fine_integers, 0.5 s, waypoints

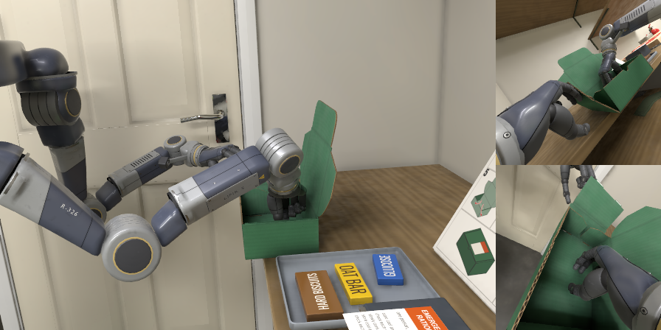R 565 68 839, 2 4 -100, 18 98 5, 28, tips 16 25 125, 24 69 125, 6 69 125, -10 40 66, -21 39 59. L 490 282 890, 59 -46 -67, -52 42 -74, 50, tips 15 -14 125, 24 -79 126, 6 -80 125, -10 -40 66, -21 -39 60. Base. Camera 472 -860 1247, 3 96 -27, 100 -5 -6
56506,6772,83921,2844,31113,686,2831,1589,2526,12508,2357,6856,12519,644,6857,12506,-966,3989,6569,-2102,3908,5948,48981,28157,88960,-11166,23239,-10303,4987,1494,-1429,12458,2383,-7872,12583,583,-7960,12515,-955,-4027,6613,-2138,-3886,5965,0,0,0

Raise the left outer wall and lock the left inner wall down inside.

56318,6732,81821,2861,31225,866,3126,1312,2264,12517,2437,6832,12517,685,6905,12512,-970,3994,6584,-2078,3909,5948,50410,24835,92678,-8694,26700,-8799,4971,1504,-1454,12457,2415,-7897,12491,668,-7941,12517,-960,-4029,6619,-2112,-3961,5991,49,-15,-13
